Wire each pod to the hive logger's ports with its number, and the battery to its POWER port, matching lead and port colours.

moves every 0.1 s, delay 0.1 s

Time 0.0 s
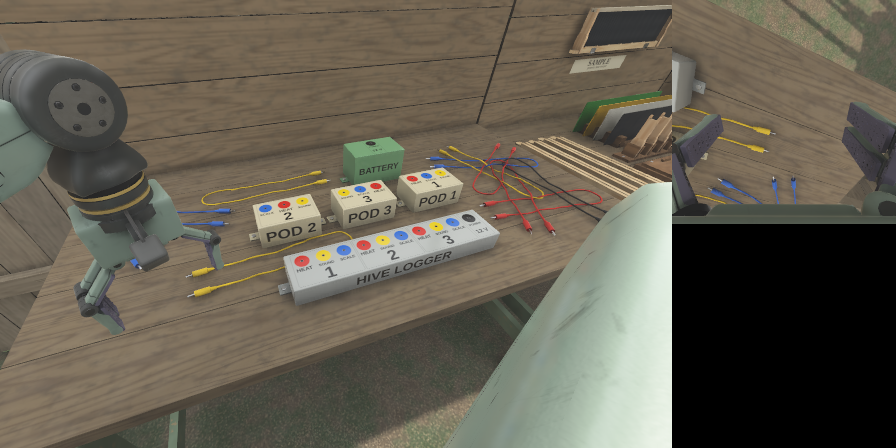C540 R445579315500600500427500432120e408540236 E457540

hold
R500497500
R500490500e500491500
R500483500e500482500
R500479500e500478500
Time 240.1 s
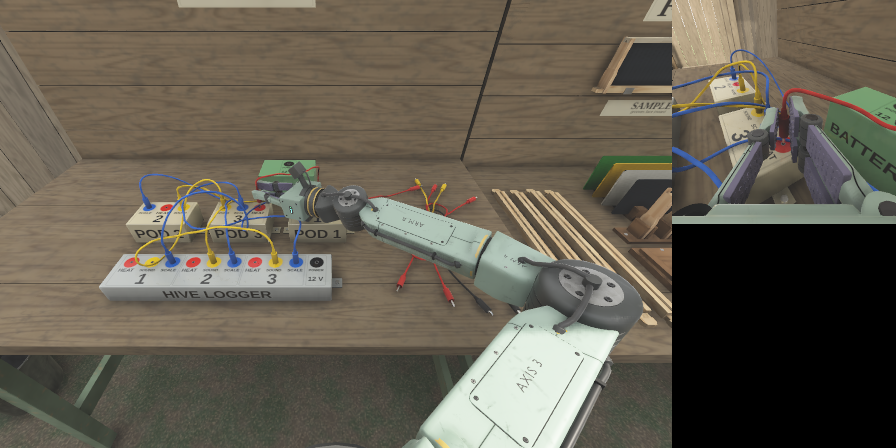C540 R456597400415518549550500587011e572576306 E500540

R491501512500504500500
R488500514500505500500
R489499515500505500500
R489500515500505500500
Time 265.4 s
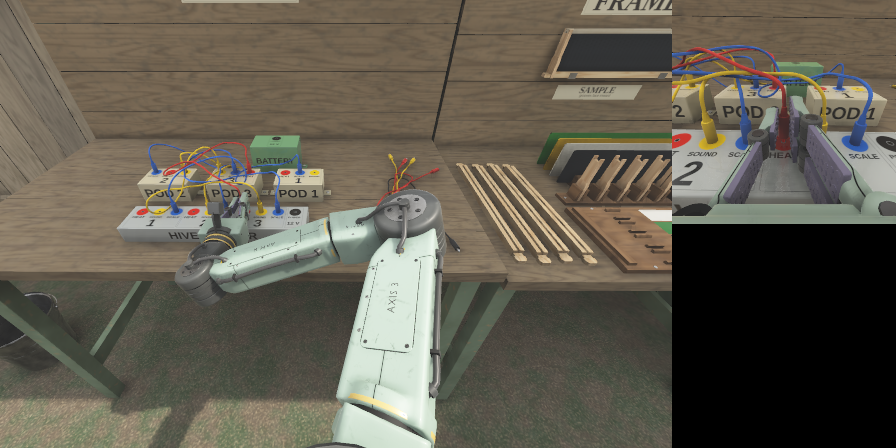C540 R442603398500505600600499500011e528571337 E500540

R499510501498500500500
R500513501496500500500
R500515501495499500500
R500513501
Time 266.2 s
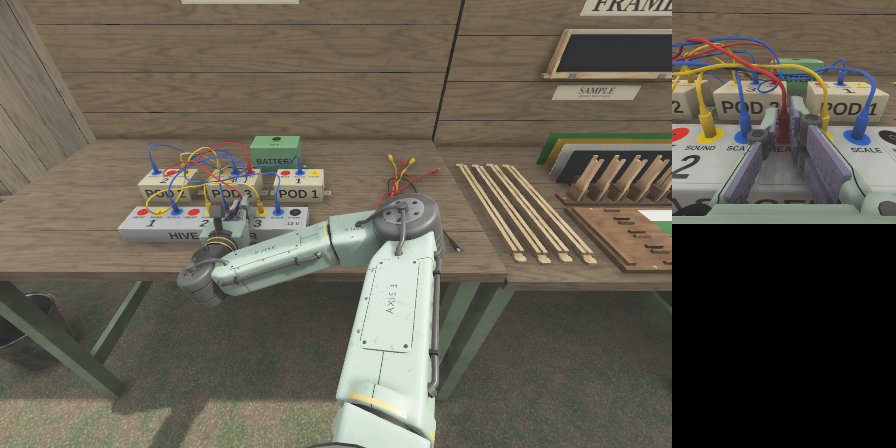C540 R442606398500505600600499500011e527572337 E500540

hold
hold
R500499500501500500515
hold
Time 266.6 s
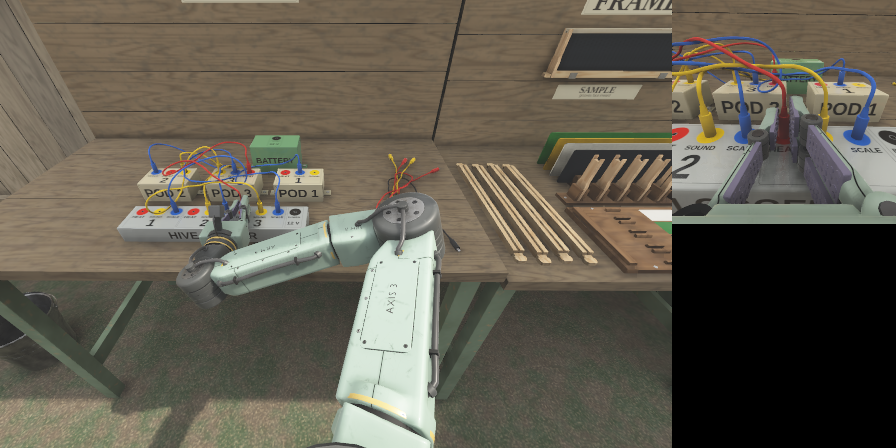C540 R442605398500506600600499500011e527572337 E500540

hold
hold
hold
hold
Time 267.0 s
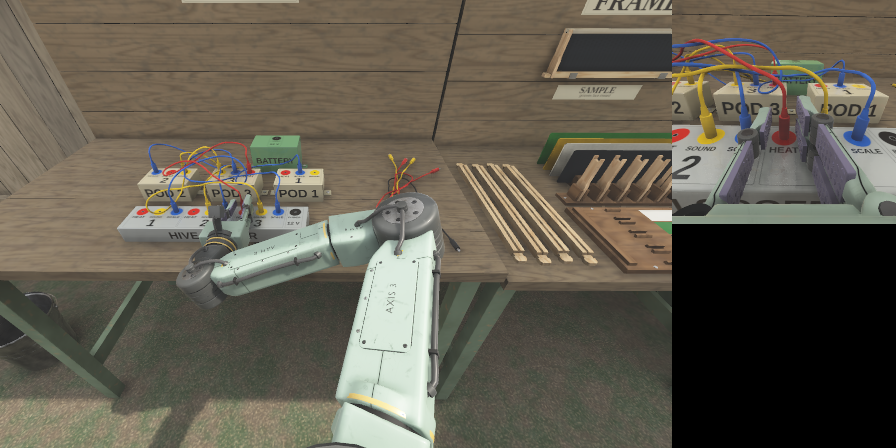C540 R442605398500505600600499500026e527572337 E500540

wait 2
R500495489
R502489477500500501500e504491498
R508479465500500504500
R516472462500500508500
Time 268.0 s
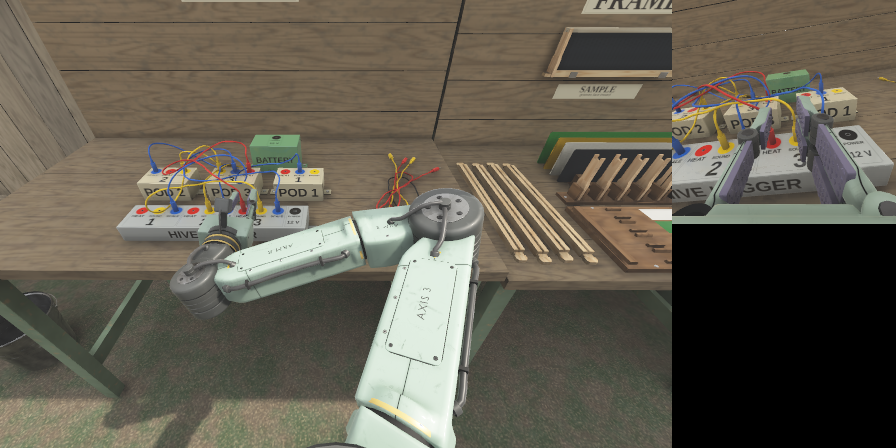C540 R452589385499506600598518500026e541567331 E500540

R554487514481500511500
R556491506482500509500
R557495498483501508500e547499452
R558496491483501507500e542497449
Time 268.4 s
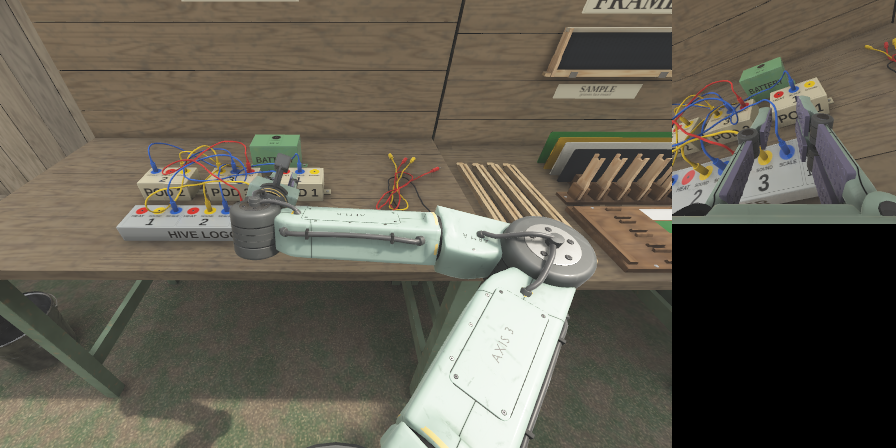C540 R474583391497531595594534491026e564567314 E500540

R555497483484501506500
R553499477484502506500
R549501470483502505500
R545501465483502505500
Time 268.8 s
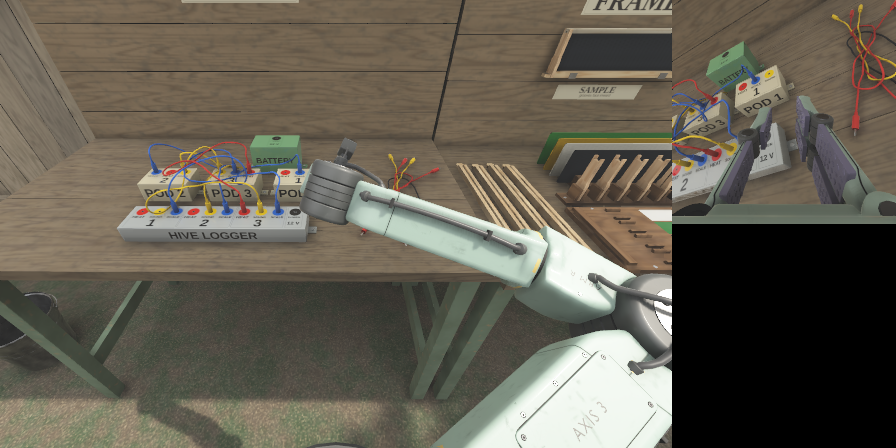C540 R498582385495553585590540481026e580568292 E500540

R539501463484502504500
R531503463485502503500
R524504465486502502500
R519503469487502502500e504497479
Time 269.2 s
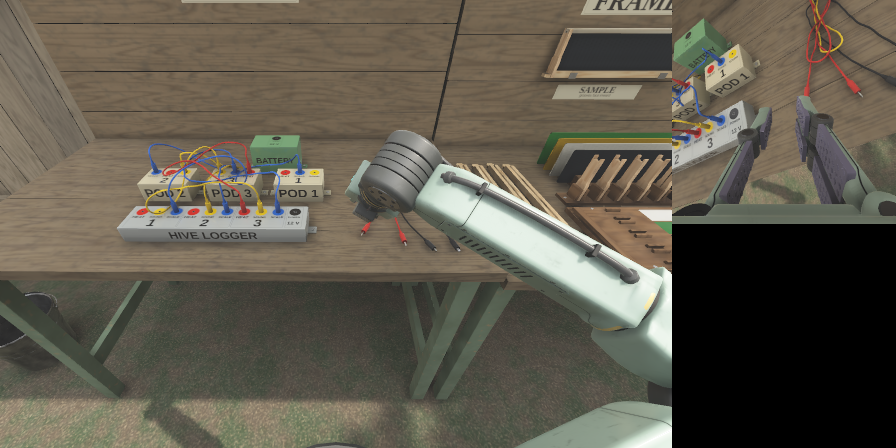C540 R515582369493570571586540469026e587569273 E500540

R511502482e502496487
R503502494496501500500
hold
hold
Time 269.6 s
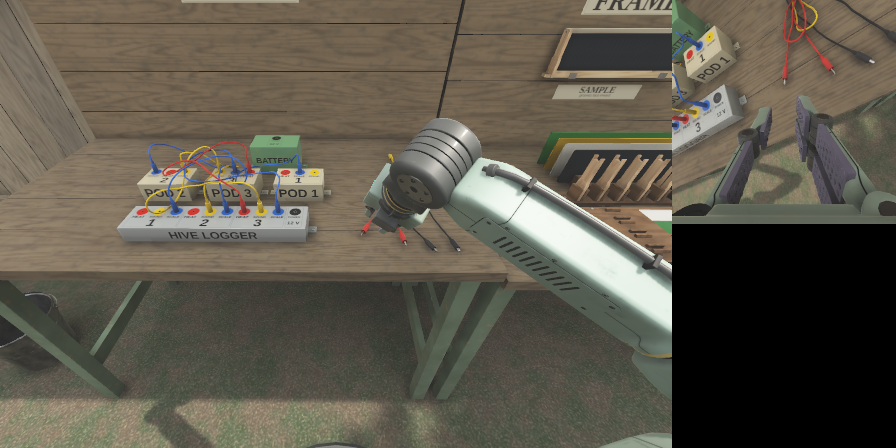C540 R520583361492578563585538463026e589568267 E500540

B501501500
B506503500
B516508499
R500501501 B527514499
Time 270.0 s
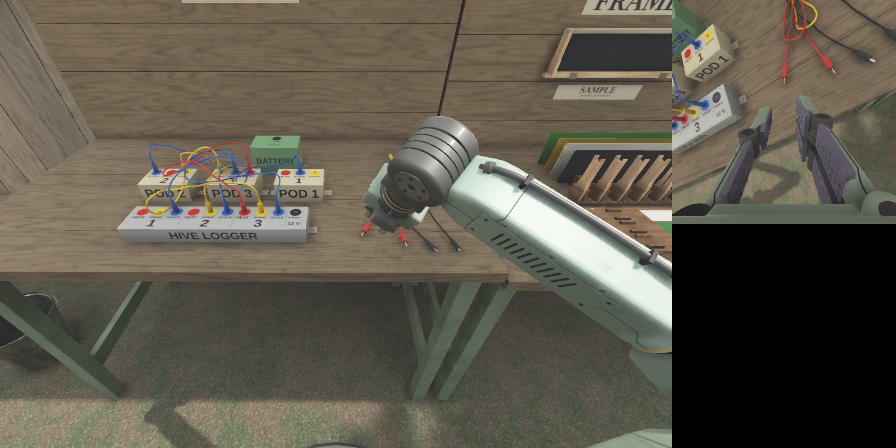C540 R520583361493578562585538463026e588568268 E500540

B538520499
B546524499
B553528498
B556529497
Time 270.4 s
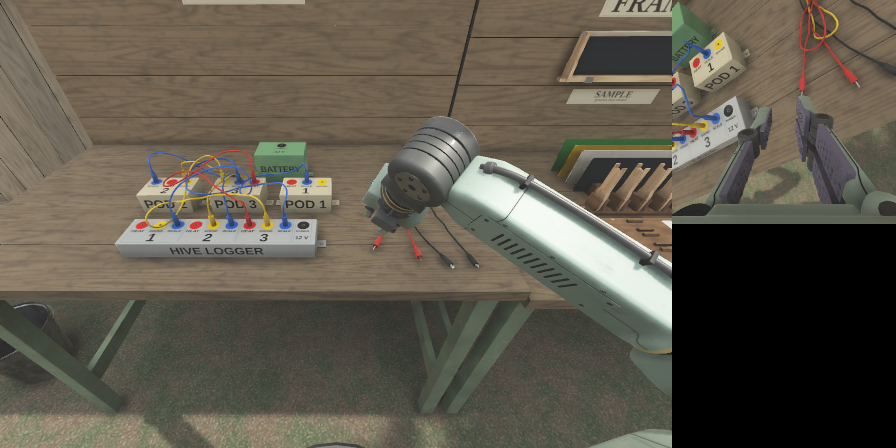C540 R520583361493578562585538463026e588568268 E500540

B556530498
B556529498
B552527498
B545524498
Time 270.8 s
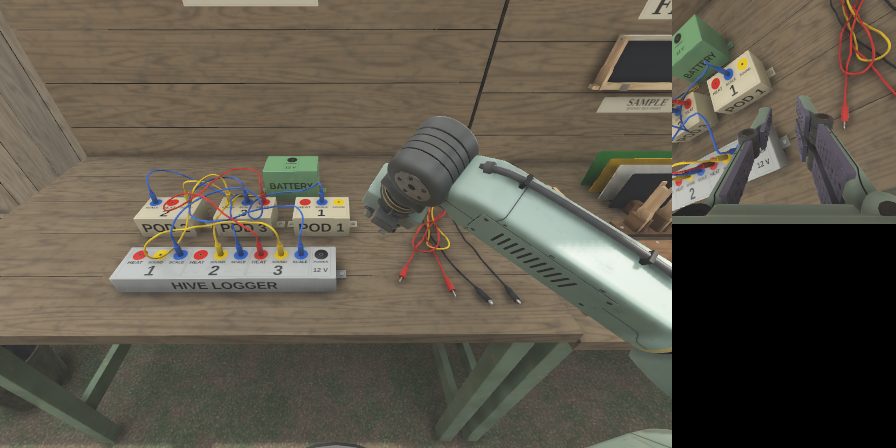C540 R520583361493578562585538463026e589567267 E500540

B538520499
B528514499
B517509499
hold
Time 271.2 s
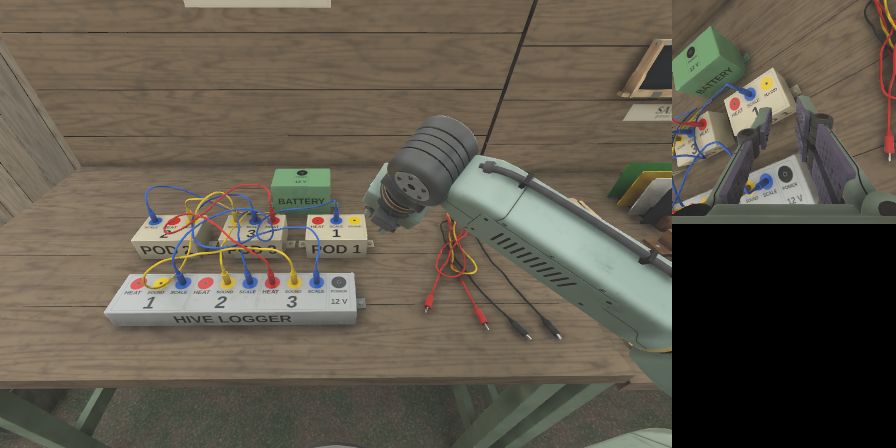C541 R520583361493578562585537462026e589567267 E500540

hold
hold
hold
hold
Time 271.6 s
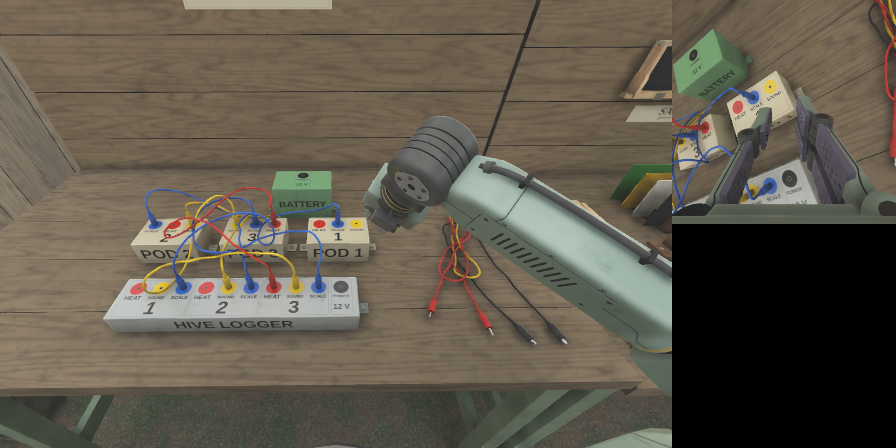C540 R520583361493578562585538462026e588567268 E500540

hold
hold
R507501486494501501500
R516503473488502502500
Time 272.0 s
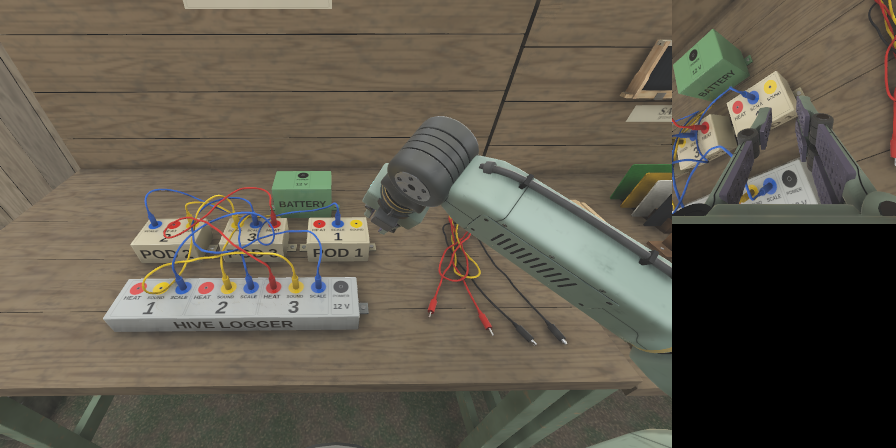C540 R520583360493579561585537462026e588567267 E500540

R528505473482502502500
R537509480477501502500e500493492
R539511485474499501500e499489499
R538513486474498500500e497486505
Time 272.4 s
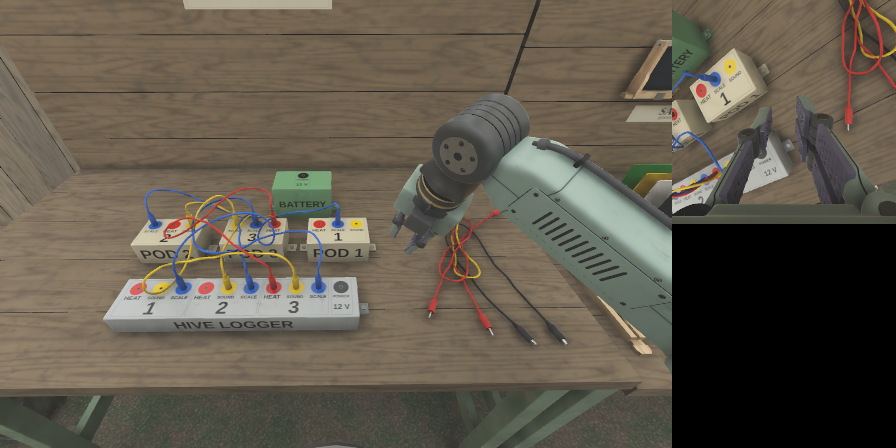C540 R533586350491593537583527451026e589567262 E500540

R532515487474498500500e495478507
R528518488474498499500e492468508
R520518491477498499500e491470512
R514519494482498499500e493484516
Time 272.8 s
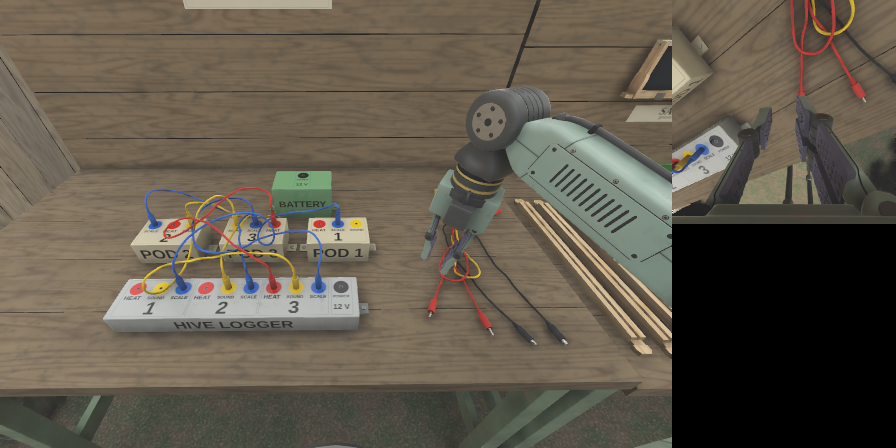C540 R547593345491600500584508447026e587558264 E500540

R509521496489498500500e498500510
R505521496496499500500e502509501
R502514497e502507499
R500504499500500499500
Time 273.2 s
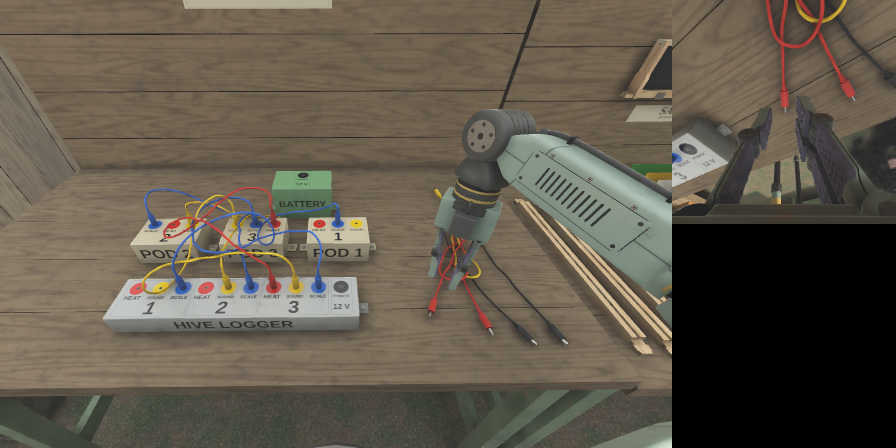C540 R550602343490598485586501448026e586556268 E500540

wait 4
R500500500
hold
R501500500
hold
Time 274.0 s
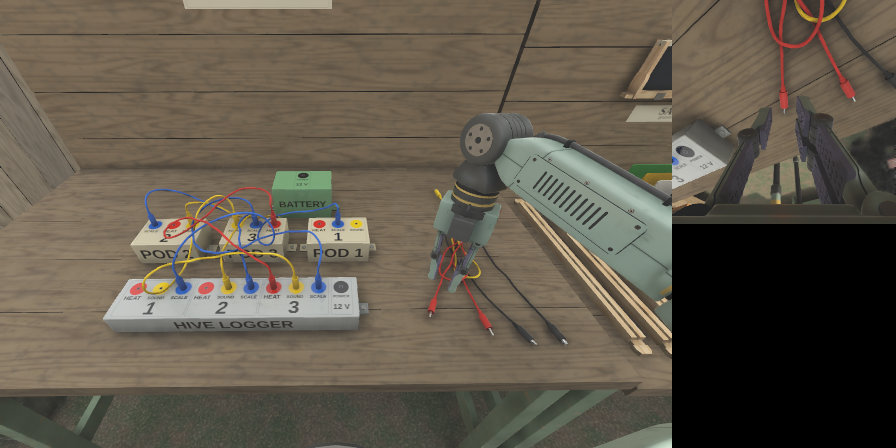C540 R550602343491599485586500448026e586556268 E500540

hold
hold
R499516500500497500500
R498532500500495500500e503516503
R498535500500495500500e503515501
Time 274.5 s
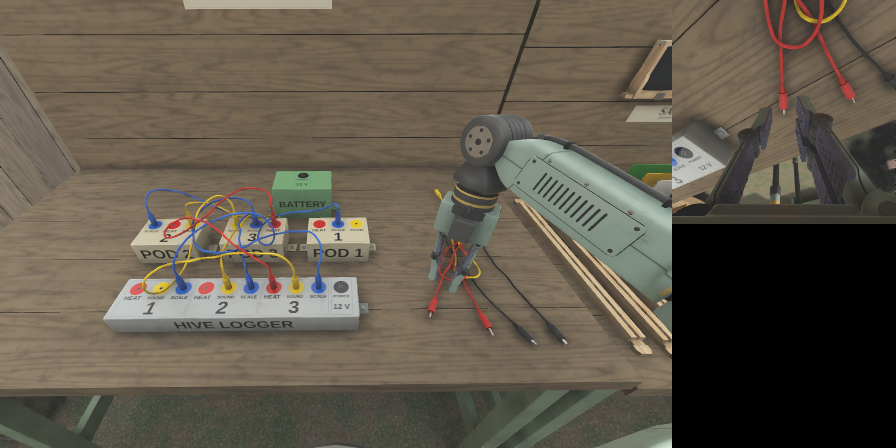C540 R550604343492599485586500450026e587558268 E500540

R500528500500497500500
R500520500
R500513500500499500500
R500507500
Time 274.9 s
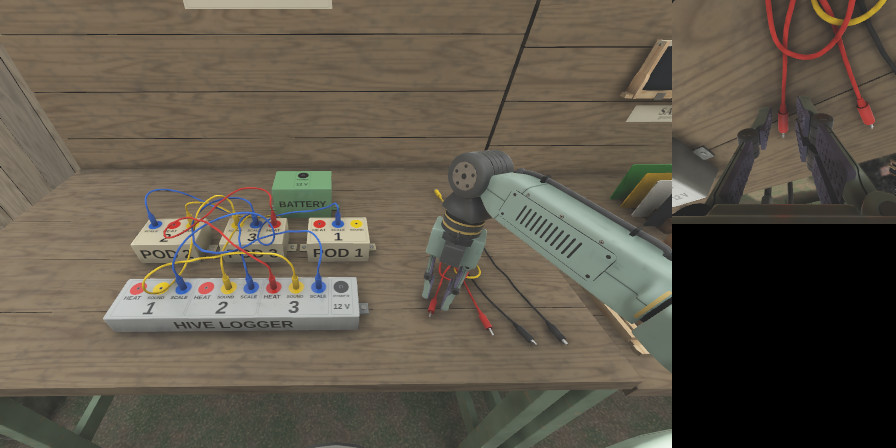C540 R550617343492598484589500454026e588564268 E500540

hold
R500501500
hold
R500501500500500500474
hold
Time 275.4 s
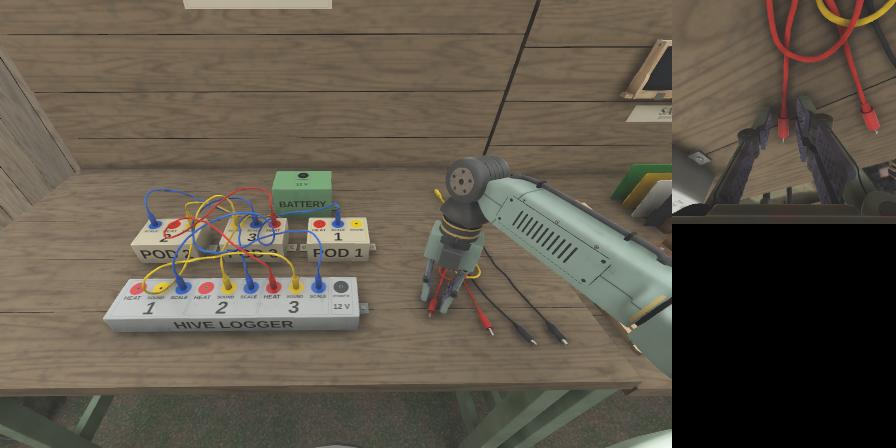C540 R549618343492599485589500455026e588565269 E500540

hold
hold
hold
hold
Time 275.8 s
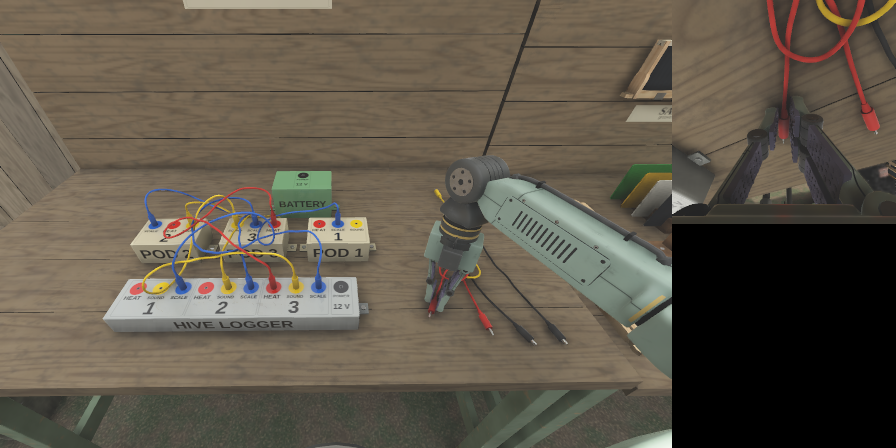C540 R550618343493599485589499455012e588565268 E500540

hold
hold
hold
hold
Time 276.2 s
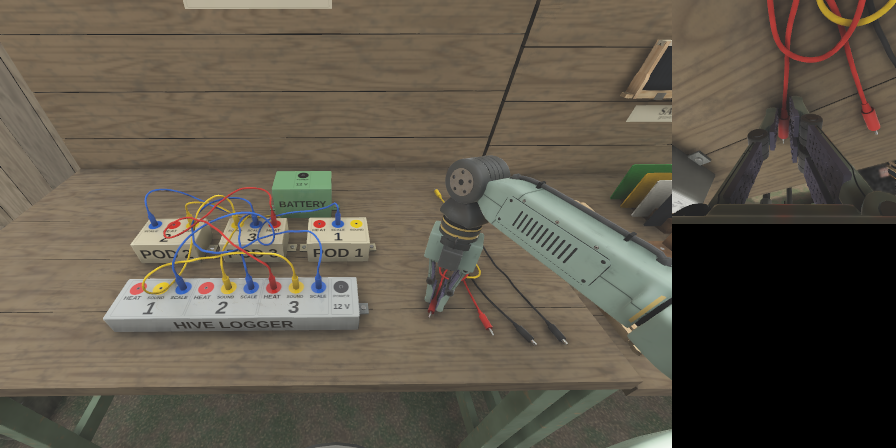C540 R549618343492599485589500455011e588565268 E500540

R501487501
R502472503e497485501
R504456507501500499500e492463500
R506445510504500498500e488455499
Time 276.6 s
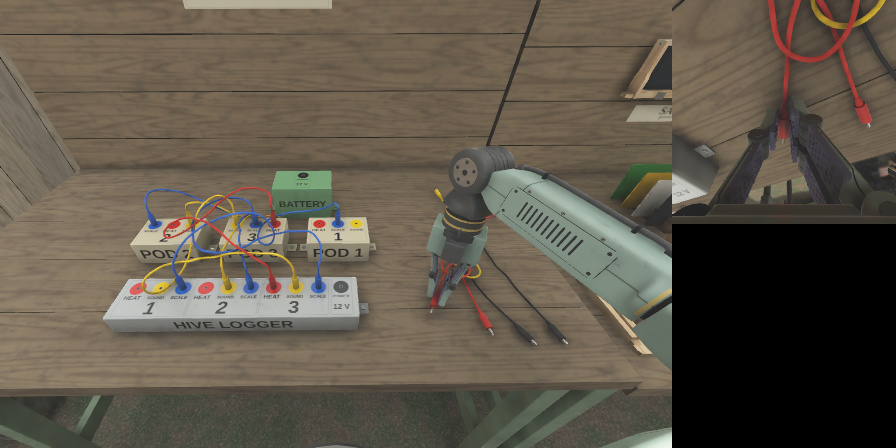C540 R550612343492599485589500455011e587562269 E500540

R507439514511500494500e489460493
R508440515517501490500e493475488
R509440515520501488500e494479485
R509439516521500488500e495484487
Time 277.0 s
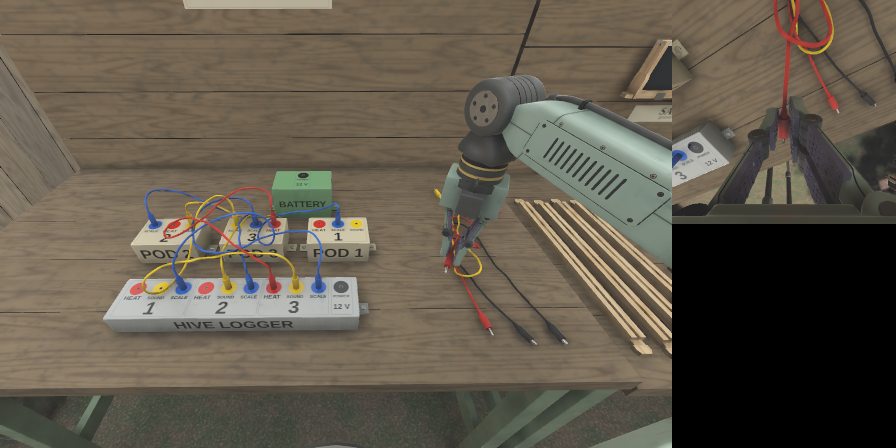C540 R553588349501600499589499454011e583546266 E500540

R509439516521500488500e498492493
R510439516522501487500e499497497
R510439516522501487500e499497499
R509439516522500487500e499497501
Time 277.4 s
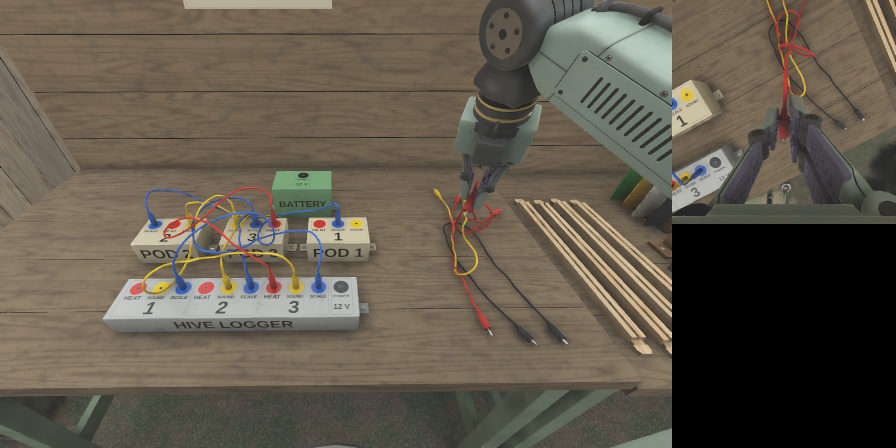C540 R557561355518594530588498453011e581541263 E500540

R508437516523500487500e499498503
R508438515523501487500e499499503
R508437514524501487500e498498502
R507437513524500487500e499501506
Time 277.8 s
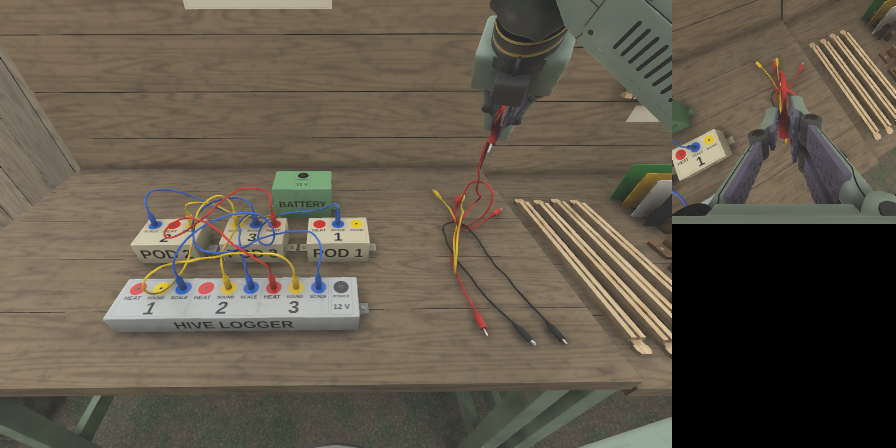C540 R560535362534575557588497452011e581539264 E500540

R506437513524500487500e500503509
R506437513524500487500
R506436512524500486500
R505436511524500486500
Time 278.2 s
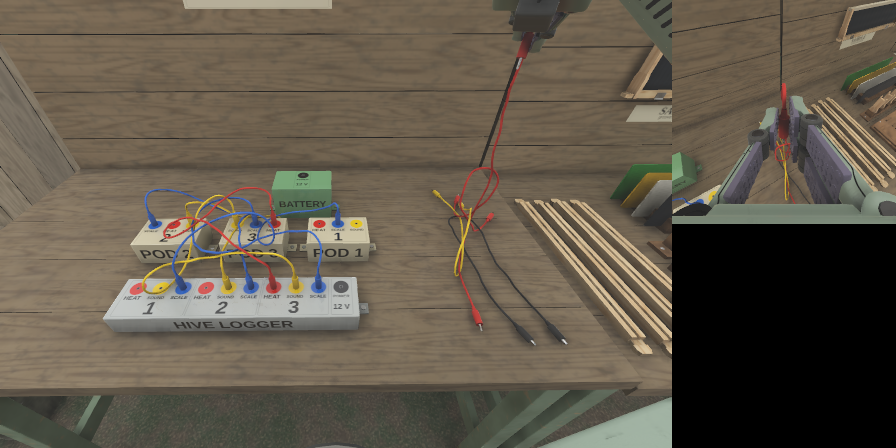C540 R563508367545544578587498451011e580539266 E500540

R505435511525500486500e500505513
R505435510526500486500e500507516
R504437510526500486500
R503436509526500486500
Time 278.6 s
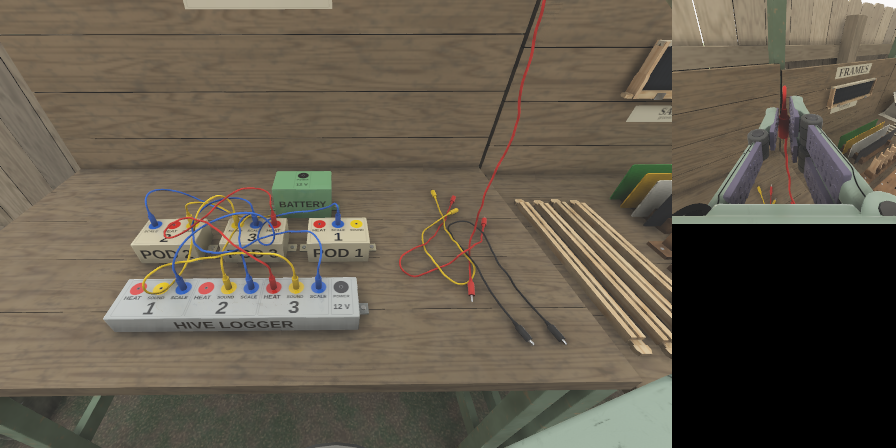C540 R564480371550506586587498450011e579539270 E500540

R503435509526500485500
R503438509526499485500
R502438508527499485500
R501441508527499486500
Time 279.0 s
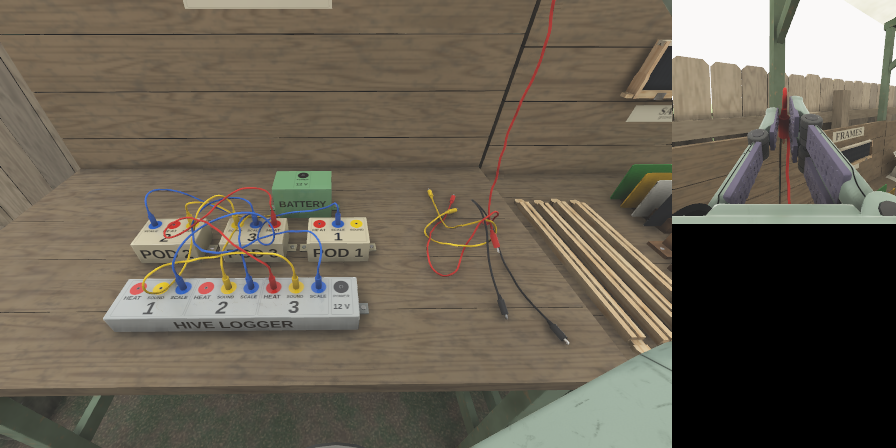C540 R566453375547465581586499450011e577538276 E500540

R500448508525499487500
R501454507523499487500
R500462506520500488500
R500469506518500489500
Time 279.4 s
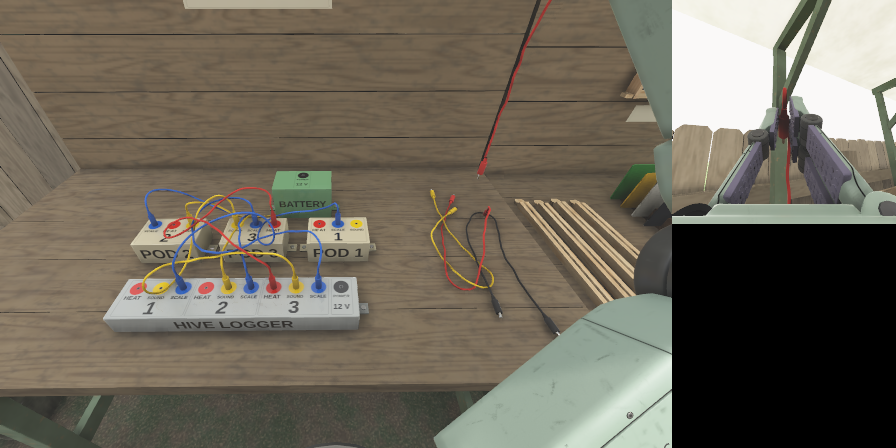C540 R566429378536431563587500451011e573540288 E500540

R499477505515500491500
R499481506512500493500
R498482505507500496500
R497481505
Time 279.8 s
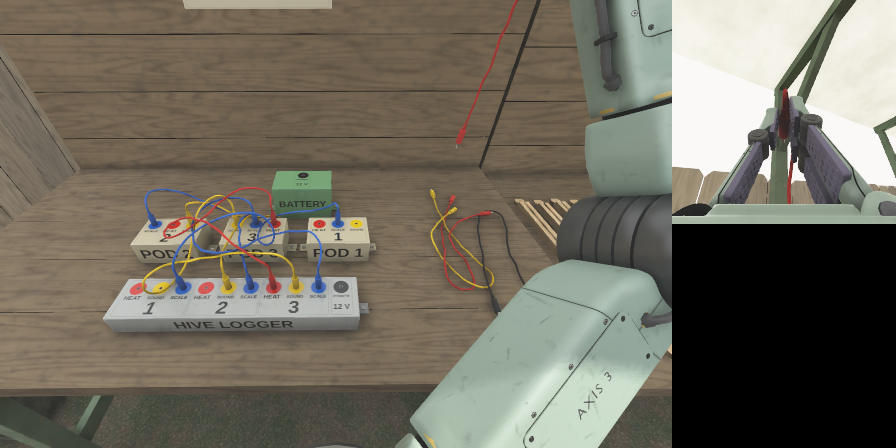C540 R566417379526415546587500451011e566544302 E500540

R497488503
R499496501
hold
hold
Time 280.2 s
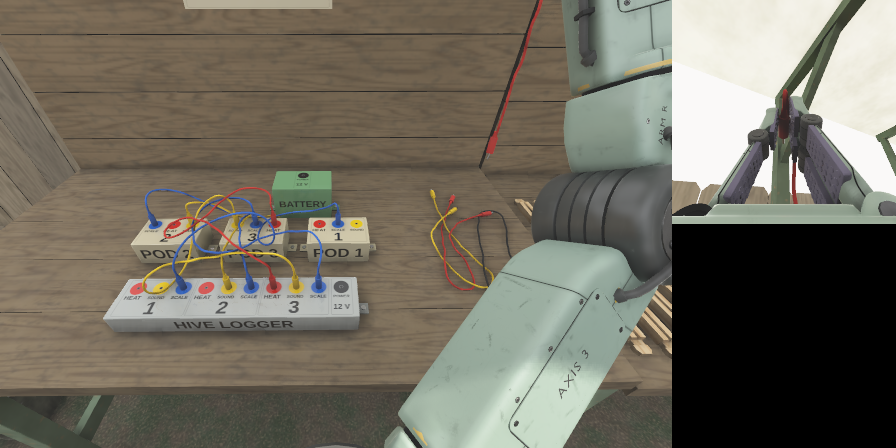C540 R565412381525413544587500451011e562540305 E500540

hold
hold
hold
hold
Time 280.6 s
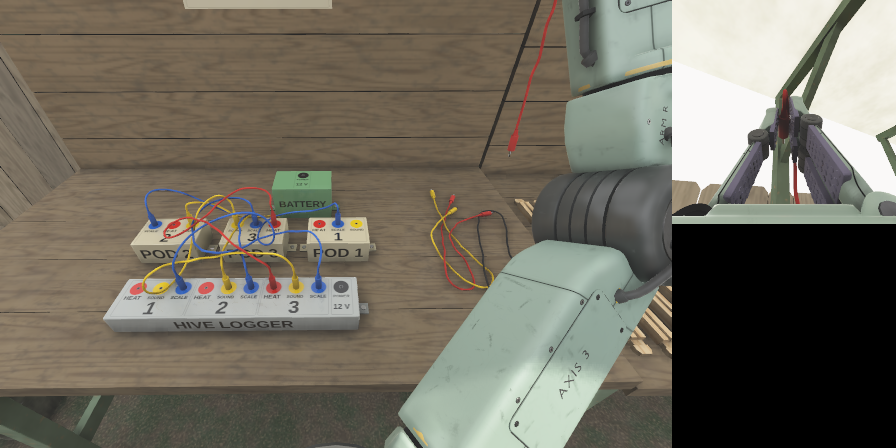C540 R565412381525413544587500451011e562540305 E500540

hold
hold
hold
hold
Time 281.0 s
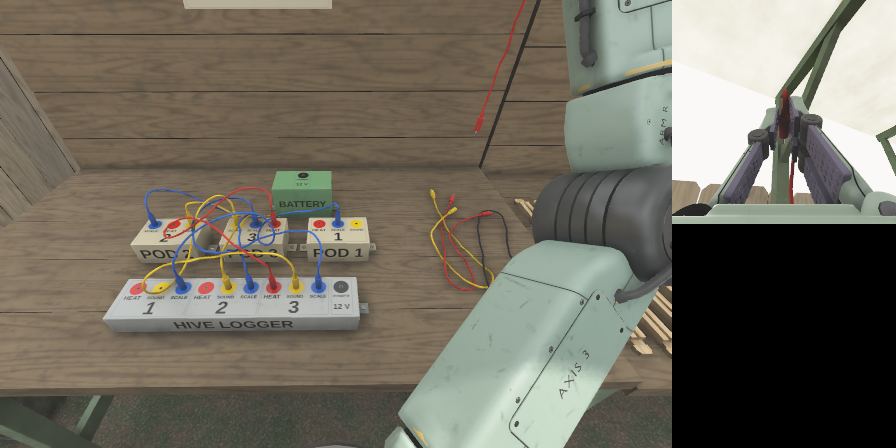C540 R565412381525413544587500451011e562540305 E500540

hold
hold
hold
hold
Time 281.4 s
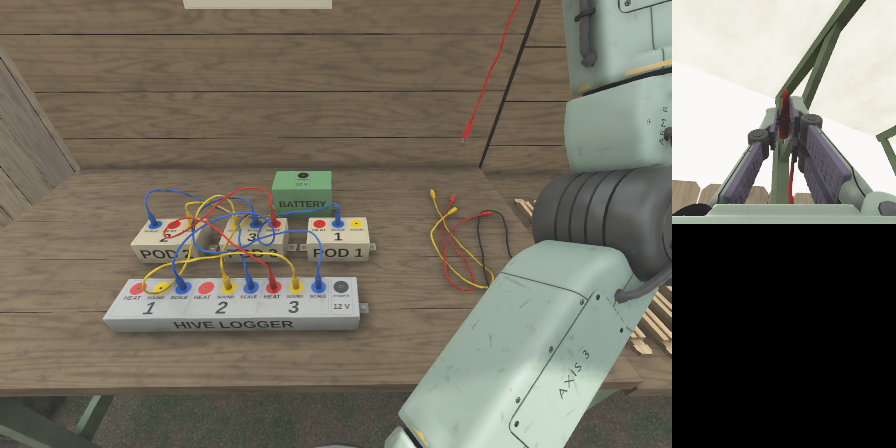C540 R565412381525413544587500451011e562540305 E500540

hold
hold
hold
hold
